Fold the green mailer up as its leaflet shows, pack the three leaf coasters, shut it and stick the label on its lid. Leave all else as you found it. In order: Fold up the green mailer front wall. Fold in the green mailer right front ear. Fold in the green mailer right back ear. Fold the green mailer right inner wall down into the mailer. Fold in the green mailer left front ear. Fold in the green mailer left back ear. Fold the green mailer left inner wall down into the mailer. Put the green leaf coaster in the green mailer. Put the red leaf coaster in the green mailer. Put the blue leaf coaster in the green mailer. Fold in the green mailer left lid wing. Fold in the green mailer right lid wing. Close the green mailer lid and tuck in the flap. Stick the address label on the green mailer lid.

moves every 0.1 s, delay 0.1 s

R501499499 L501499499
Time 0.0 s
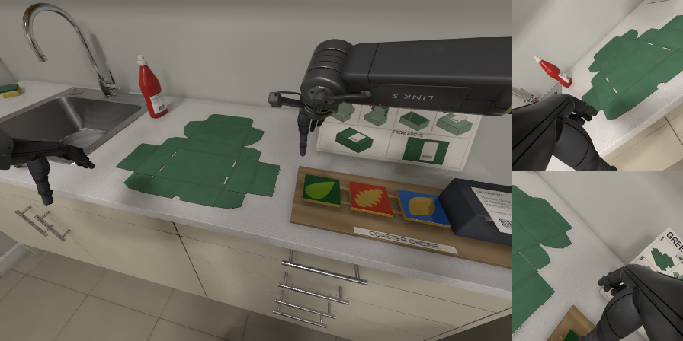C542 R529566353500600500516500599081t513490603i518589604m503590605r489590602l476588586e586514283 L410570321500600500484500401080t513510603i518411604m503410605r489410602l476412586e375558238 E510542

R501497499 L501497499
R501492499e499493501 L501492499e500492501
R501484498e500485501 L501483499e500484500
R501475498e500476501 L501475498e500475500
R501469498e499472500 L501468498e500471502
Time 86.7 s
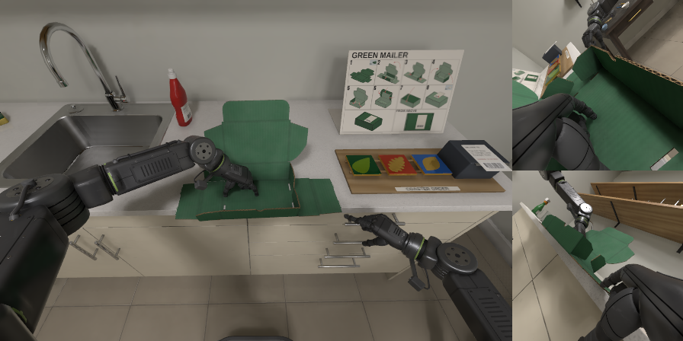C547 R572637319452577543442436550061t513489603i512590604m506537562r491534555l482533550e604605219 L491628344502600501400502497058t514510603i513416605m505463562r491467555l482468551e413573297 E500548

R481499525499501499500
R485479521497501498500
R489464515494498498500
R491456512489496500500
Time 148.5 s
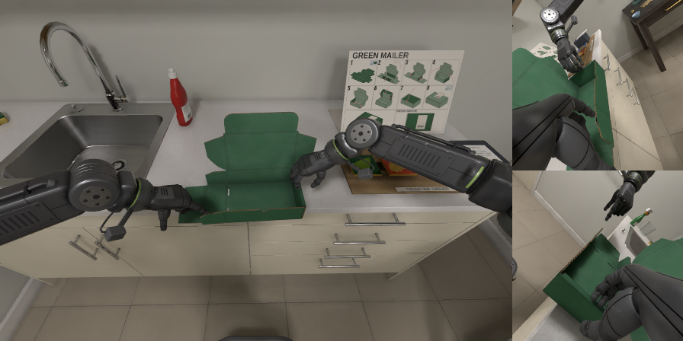C547 R536612341498600507400498496028t513519605i518560605m504558604r490560602l477562592e609563287 L460609311505600502409505459061t512511603i513411604m505463562r491467555l482468551e378560258 E500548

hold
Ri500499500
hold
Ri500499499
hold
hold
hold
hold
Rm499516506
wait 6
Rm500515506
hold
hold
Ri500499501
hold
hold
hold
hold
Ri501499499
hold
hold
Ri500499500
R502511500t500494500i500506500m499522505r500506500l500506500
R500502501t500492500i500509500m499526504r500508500l500507500
R500496503497500498500i500510500m499527504l500507500
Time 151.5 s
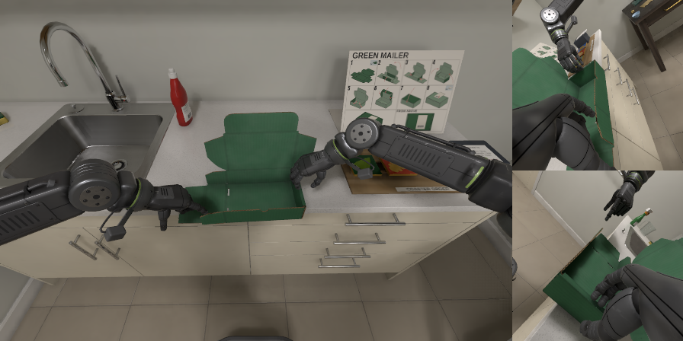C547 R536612341498600507400498496030t513518605i518561605m504559604r490561602l477563592e609562287 L460609311505600502409505459061t512511603i513411604m505463562r491467555l482468551e378560258 E500548

R500492505495500499500m499526503l500503500
R491487505495500500500i499501500m500497499
R473486502i500498500m501485498e482493518 L500499497501500500500
R455490502i500498500
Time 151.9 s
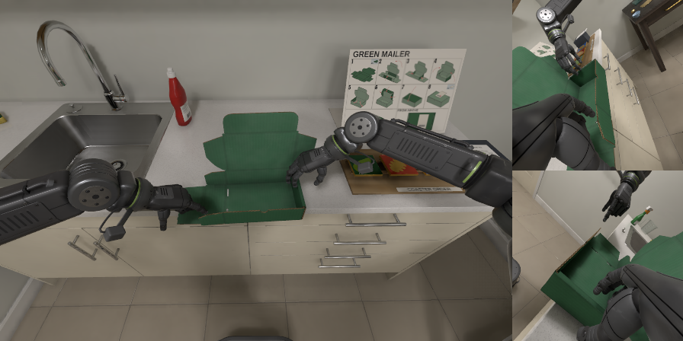C547 R535609341499600501400499496051t513511605i518570605m503580607r490568602l477570592e606561288 L460608310505600502409505459061t512511603i513411604m505463562r491467555l482468551e377560256 E500548

R444496503499500500500m500492498 L500500498
R446505504
R456515503
R471527501m500499500 L500508497
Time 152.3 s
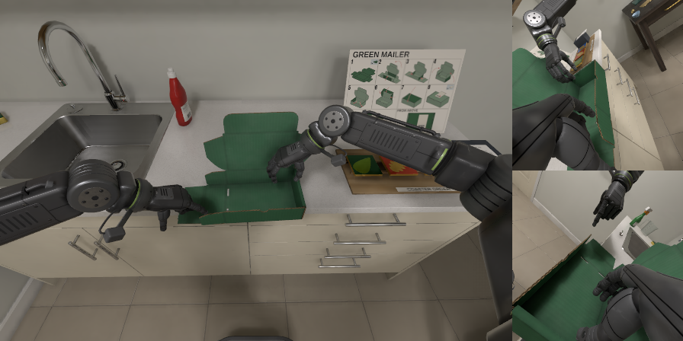C547 R519608342499600500400499495045t513511605i518568605m503569605r490568602l477570592e597561296 L460608311504600502409505459061t512511603i513411604m505463562r491467555l482468551e377560256 E500548

R485539499e485518504 L501522493
R495544499e490520500 L502534493
R499543499e492521498 L502539497
R501536500e493519498 L500534510500502500500
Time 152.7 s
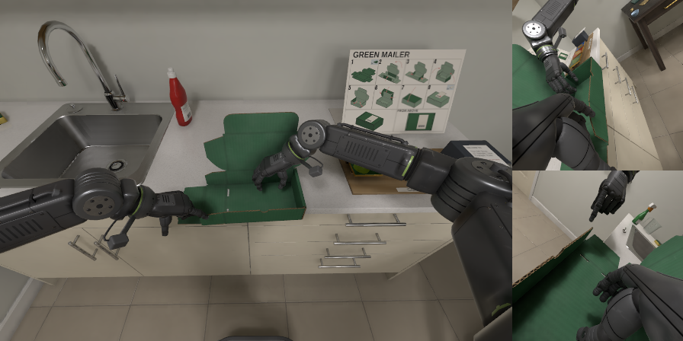C547 R512621343499600499400499495045t513511605i518568605m503568605r490568602l477570592e590568298 L460616309505600502409505459061t512511603i513411604m505463562r491467555l482468551e378563256 E500548

R501528499e495514498 L497522527500506500500
R501518499e497508499 L499512540499510500500
L506507546498513499500
Rt500502500 L518506545495513499500
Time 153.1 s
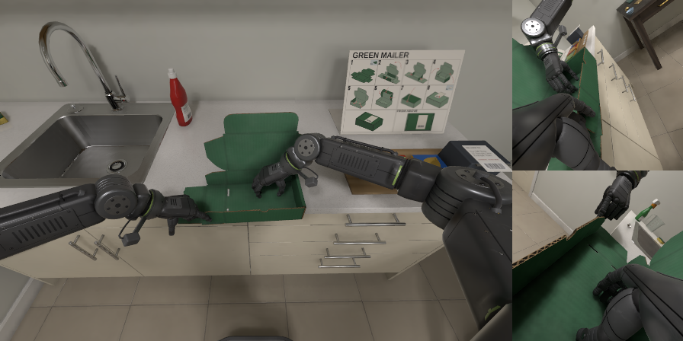C547 R511627344499600500400499496046t513509604i518568605m503567605r490568602l477570592e589570299 L459624317505600501407505464061t512511603i514411604m505463562r491467555l482468551e381566262 E500548

R503515500t500503501 L529506538492513499500e535515548
L537505527489511500500i498498499
Rt500504501i500500501m500502501 L540503515487510501500
Rt500505501 L538502503487509501500
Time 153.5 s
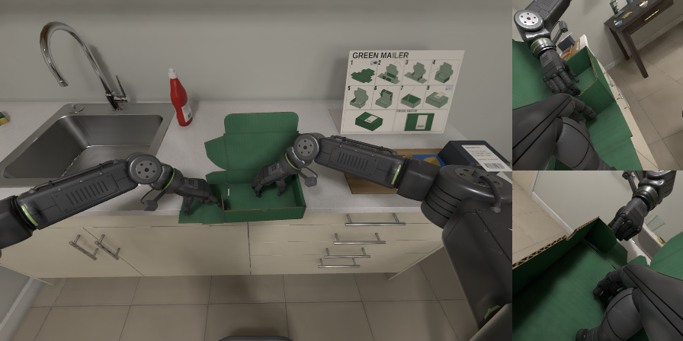C547 R511627344500600500400500496046t513509604i518568605m503567605r490568602l477570592e589570300 L467626330506599492402504479060t512511603i513413604m505463562r491467555l482468551e392572278 E500548

L534501494487508501500
Rt499505500 L526501489490506501500
L519501487493503501500i501500500
Rt499505500i499499500 L511501489496501500500i501501500
